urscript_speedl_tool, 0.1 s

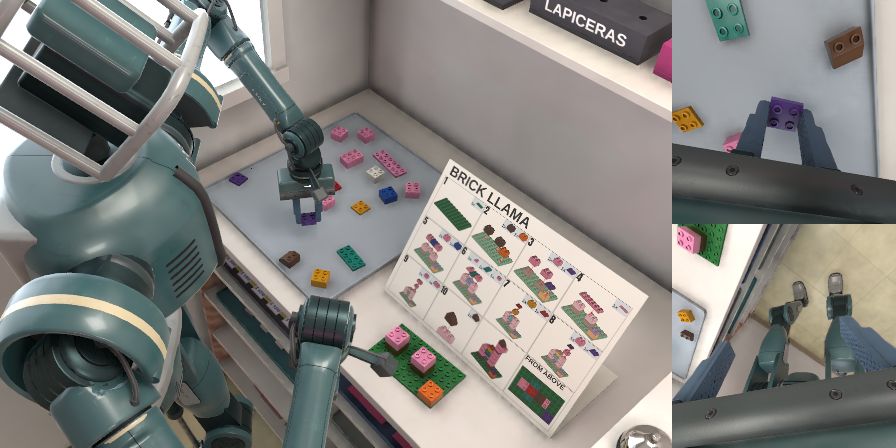R -30 905 585, -6 96 26, -8 26 -96, 110. L -66 1056 1075, 1 100 1, -99 1 -14, 30. Base. Camera 1120, -1 71 71, 100 1 0

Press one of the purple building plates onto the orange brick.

speedl(in_tool([0.000, 0.000, 0.000, 0.00, 0.00, 0.00]), a=5) # right
rq_move(0) # right
speedl(in_tool([0.218, -0.072, -0.035, 0.01, -0.01, -0.28]), a=5) # left
rq_move(254) # left
set_base([0.000, 0.000, 0.00])
